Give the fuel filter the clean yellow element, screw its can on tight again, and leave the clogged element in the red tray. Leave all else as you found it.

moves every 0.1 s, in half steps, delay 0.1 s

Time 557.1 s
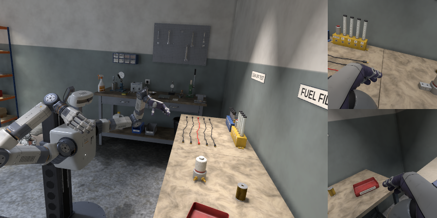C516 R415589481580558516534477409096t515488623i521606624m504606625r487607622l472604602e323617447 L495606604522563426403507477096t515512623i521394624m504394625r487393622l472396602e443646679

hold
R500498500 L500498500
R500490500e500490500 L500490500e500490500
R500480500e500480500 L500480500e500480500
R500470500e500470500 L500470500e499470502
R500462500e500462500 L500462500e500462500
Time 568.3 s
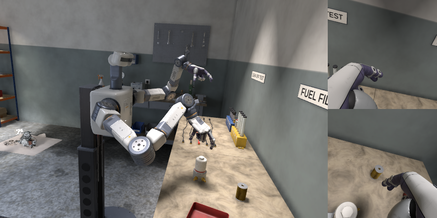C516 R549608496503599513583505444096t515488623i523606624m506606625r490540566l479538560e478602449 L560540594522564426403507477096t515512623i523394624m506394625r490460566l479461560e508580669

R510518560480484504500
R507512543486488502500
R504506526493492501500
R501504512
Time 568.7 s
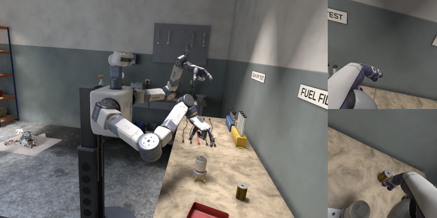C516 R551611507500600500588500453096t515488623i523606624m506606625r490540566l479538560e486601458 L560540594522564426403507477096t515512623i523394624m506394625r490460566l479461560e508580669

R501500503500500500500
R500500500
hold
hold
R500504500t500509501i500487501m500491500e497490492 L500526487500502500500t500491501i500512501m500509500
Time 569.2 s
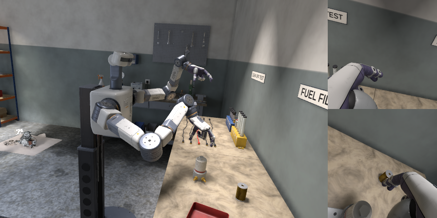C516 R551611508500600500588500453096t515488623i523606624m506606625r490540566l479538560e487601458 L560540594522563426403507477096t515512623i523394624m506394625r490460566l479461560e508580669

R500506500t500512501m500488500e496484489 L498552471500506500500t500488501i500515501m500512500
R501508498t500508501i501494500m500488500e495480487 L497582454501508503500t500487501i501513500m500512500
R500508500t500505500i501498500m500495500e497484492 L496594447501510503500t500488500i501509500m500512500
R500508500t500504500i500498500l500501500e495490491 L495606443499510502500t500494500m500505500
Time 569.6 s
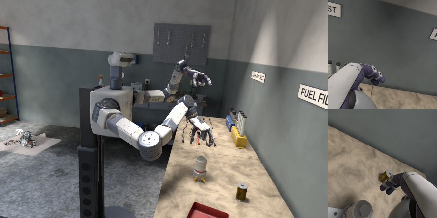C516 R551613508500600500588500453080t515498624i524594625m506593625r490540566l479538560e486598456 L560553587518564425402506481073t515498624i524411625m506408625r490460566l479461560e508587670

R500506500t500512501i499493501m500497500r500500498l500501498e495490491 L496608441499510502500t500495500m500505500
R500508500t500505500i500498500r500500499l500501500e495488491 L496610441499510502500t500496500i500502500
R500508500t500498500i500501500m500499500e495490491 L494608440501512503500t500487500i499506500m500506500r500499498l500499498
R500508500r500500501l500500501e499492497 L494608440501512503500t500495500i499502500m500502500r500500499l500499500
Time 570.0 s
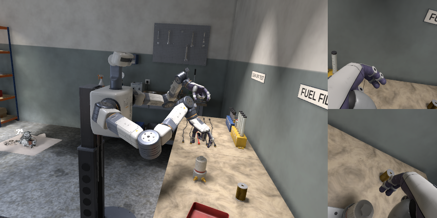C516 R551614508500600500588500453069t515506625i523590626m506591625r490540565l479540559e485597455 L559571577513564424401505487063t515492624i524415626m506413625r490460566l479461560e507597669

R500506500 L494608440501510503500t500502500i500499500r500500501l500500501
R500506500 L496610441499510502500r500500501
R500508500 L496610441499510502500
R500508500 L494610440499512502500
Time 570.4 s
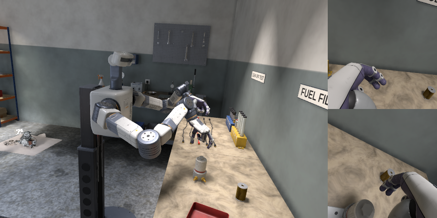C516 R551615508500600500588500453076t515501625i524592626m506592625r490540566l479539560e485596454 L558594564506564423400503495061t515491624i524415626m506415625r490460566l479461560e505611665

R500508500 L494608440499510502500
R500508500 L496608441499510502500
R500508500 L496608441501510503500e489550471
R500508500 L496610441501510503500e488548468
